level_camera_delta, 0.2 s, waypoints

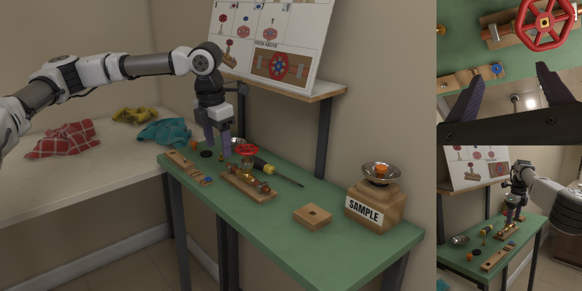R -15 371 786, 9 99 5, 55 -1 -84, 67. Camera 485, -2 42 91, 100 4 0

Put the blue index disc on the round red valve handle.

R469564514493498509500
